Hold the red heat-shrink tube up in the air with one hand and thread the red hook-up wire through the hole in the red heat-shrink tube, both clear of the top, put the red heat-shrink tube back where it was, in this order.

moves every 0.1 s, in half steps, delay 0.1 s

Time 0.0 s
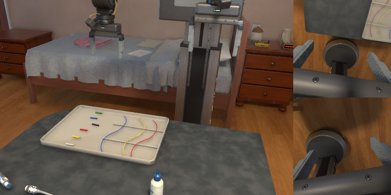C525 R462572501500600500405500532110e414491533 L547546427500600500405500532110e605465443

hold
B505500494
B518500480
B534499462
R493504495 L492504493 B545498450
B546498449
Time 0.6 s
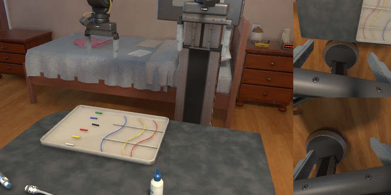C525 R455572501500600500408500539110e410491535 L535546421499600500408499539110e596465434

B538499459
R503498505 B522499476
hold
R515492511 L516492513
hold
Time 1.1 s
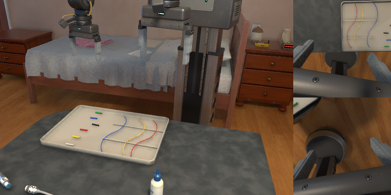C525 R442573499501600501412500548110e401491540 L513547411500600501412500548110e574464418

hold
hold
hold
hold
hold
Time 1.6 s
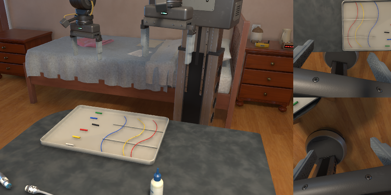C525 R443573499501600500412500548110e401491539 L514547411500600501412500548110e574465418

hold
hold
R498504494500492500460 L496506498500500500460
R499504488500480500460e503488491 L496512501500502500460e497496502
R502504479502454499460e510464476 L496522505498504501460e493496505
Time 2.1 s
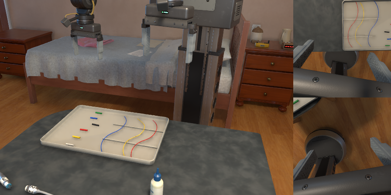C525 R444573499500600500411500545110e401492539 L514547412500600500412500548108e574465418

R505504465502428499500e519442460 L494532509497504502460e491504501
R502506454500408500460e525440451 L491542509497506502460
R501508448500400500460e525466448 L490548507497506502460
R501510448503396500460e520486452 L489550508495506503460
R502510450503396500460e522498451 L487550509495506503471
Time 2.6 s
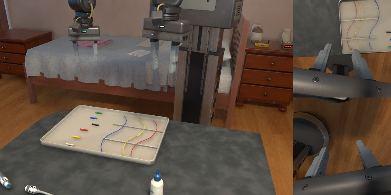C525 R444574489500600502403500476050e406481529 L512557414498600498415500552036e572467418

R503510452501396502500e523500452 L487548509495508503500
R505510451500394500500e521500456 L490548510495508503500e491538494
R503510449500392500500e522498458 L490552510495506503500e493544493
R502510447500394503500 L490556510497506502500
R502508447500394503500 L487564509497506502500
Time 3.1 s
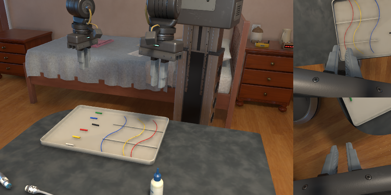C525 R445577476498600502461501408018e411481518 L509570416496600494418500557014e569477416

R503508449498394501500 L488572511495506503500
R502510450498396501500 L490578510495506503500
R502510450497394502500 L490578510495508503500
R502510450497394502500 L490576507495506503500
R502510450498394501500 L492570506498506504500
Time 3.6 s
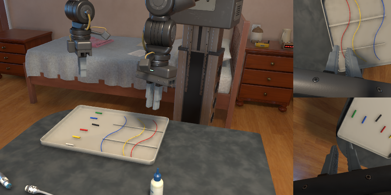C525 R445580463496600498550500413018e417481509 L506588418493599490421500562014e565490416

R503510449498394501500 L495554503
R503510449498394501500e525494470 L497536502498502501500
R502510450497394502500e527490472 L500518503
R502508450496394501500 L500506503e504514499
R503512449497394500500e524512471
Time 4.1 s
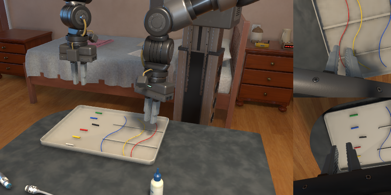C525 R446583450499600494599500489018e423480502 L505599419492599489423500563014e563499417

R503518449497396500500e519526475
R502532450497394500500e524542468
R502536450497394500500e529544465
R502542450499394498500e536546460 L500500500
R503542452499398498500e544548457
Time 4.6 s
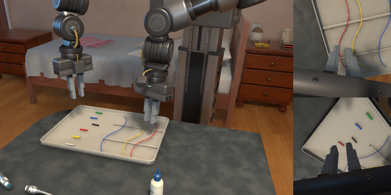C525 R447589437506600495569500573018e430487494 L505599419492599489423500563014e563501417

R503540459499416498500e543546460
R503536469497436500500e538534471
R500526483497464500500e523522484
R499518496498484501500
R500508500
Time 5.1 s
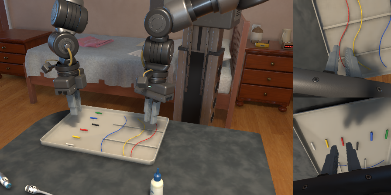C525 R447598429509600499519500598018e440497485 L505599419492599489423500563014e563501417

hold
hold
hold
R502506499 L500508500
R506516498500502500500 L502518499
R510534498502504499500 L503534498
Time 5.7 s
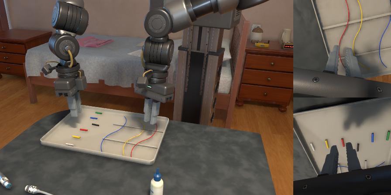C525 R447600429508600498518500598018e440498485 L505600419492599489423500563014e563501417

R515546497502506499500 L504544495
R514550495 L504550495
R514546495500504500500 L501546494500500503500
R508534497 L500532497e508536501
R504520499 L499520498e508530501
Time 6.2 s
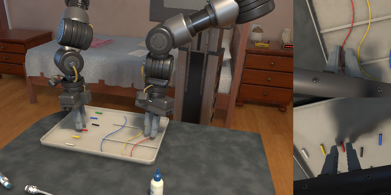C525 R451611428509600499522499598018e445506483 L506611418491599489423500563014e563509418

R503510500 L498510501
R500508500 L500508500
R500504500
hold
R500500500498500501490 L500500500500500500486
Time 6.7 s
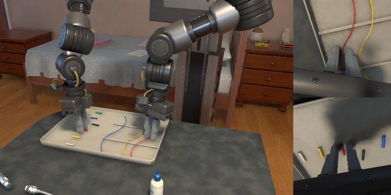C525 R451613428509600499522499598018e446509482 L506613418491599489423500563014e564513418

hold
R500500500500500500500
hold
R500500500500500500497
hold
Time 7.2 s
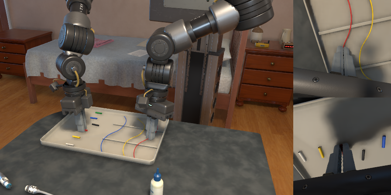C525 R451613428509600498522500598004e446509482 L506613418491599489423500563000e564513418

R500500500500500500505
hold
hold
hold
hold
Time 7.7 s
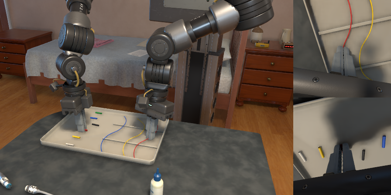C525 R451613428509600498522500598005e446509482 L506613418491599489423500563000e564513418

hold
hold
R500492500 L500494500498500501500
R501484502 L500486500495500503500
R501474502 L500466500487500506500
